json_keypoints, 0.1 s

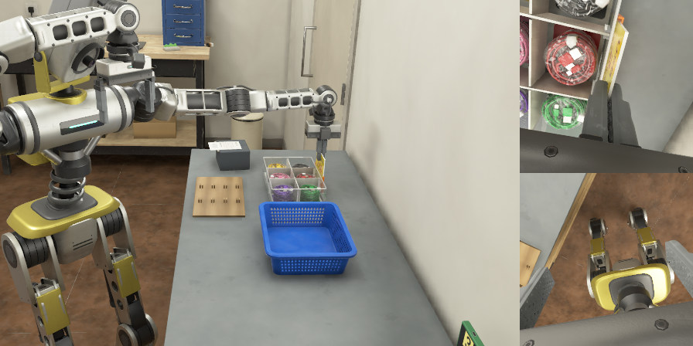R 278 22 419, 0 0 -100, 0 -100 0, 110. L 296 745 117, 0 0 -100, 65 76 0, 2. Base. Camera 1290 -627 805, -62 67 -41, 72 69 4
{"right": {"points": [278.0, 22.2, 539.4, 278.1, 87.3, 419.4, 278.0, -42.7, 419.3]}, "left": {"points": [295.5, 744.4, 237.0, 302.7, 752.8, 117.0, 288.7, 736.5, 116.9]}, "base": [0.0, 0.0, 0.000]}

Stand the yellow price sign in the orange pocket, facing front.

{"right": {"points": [278.0, 22.2, 539.4, 278.1, 87.3, 419.4, 278.1, -42.7, 419.3]}, "left": {"points": [295.8, 744.8, 236.9, 302.7, 752.8, 117.0, 289.7, 737.7, 116.9]}, "base": [-0.2, 0.0, 0.000]}
